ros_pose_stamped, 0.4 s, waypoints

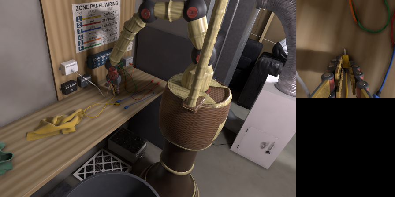R 577 45 885, 8 -30 -95, -97 -23 -1, 13. Base. Camera -228 1006 1738, 39 -72 -58, -83 -55 12
pose: {position: {x: 0.5768, y: 0.0447, z: 0.8855}, orientation: {x: 0.775, y: -0.613, z: 0.124, w: 0.093}}
gripper: {position: 0.0129}
base: {forward: 0.0000, left: 0.0000, turn_left: 0.000}

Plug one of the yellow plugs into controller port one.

pose: {position: {x: 0.5635, y: 0.0445, z: 0.9499}, orientation: {x: 0.805, y: -0.572, z: 0.129, w: 0.087}}
gripper: {position: 0.0000}
